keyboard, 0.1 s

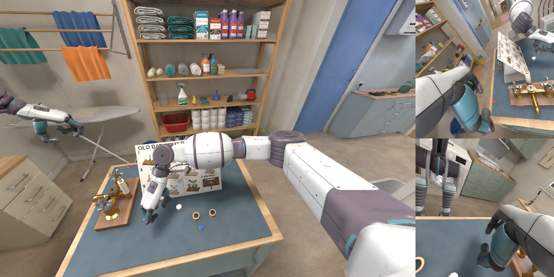R -201 588 289, -1 100 0, -48 0 -88, 14, tips 24 34 133, 26 83 135, 9 54 93. L -618 365 493, -1 100 -1, -79 -1 -61, 28, tips 24 -25 134, 25 -92 135, 9 -54 93. Base. Camera 707, 0 59 81, 100 0 0

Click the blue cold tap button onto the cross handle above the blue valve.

R> d23 f6 s3 q1 x1
